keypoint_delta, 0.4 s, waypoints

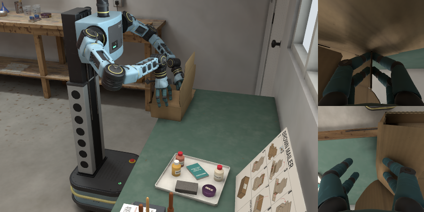R 39 732 1485, 18 98 -6, 30 0 95, 63, tips 19 -47 133, 19 33 133, -19 37 134, -19 -37 134. L 178 829 1783, 34 68 -65, 87 2 49, 0, tips 18 7 129, 19 -5 130, -19 -6 130, -19 6 131. Base. Camera 1619, 0 46 89, 100 -1 0

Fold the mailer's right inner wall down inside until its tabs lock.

R518509512464503471489503545t500499498i500529494m500512497r500488498 L500507501503500502495500498t500474482i500539467m500537469r500461466 B500500500
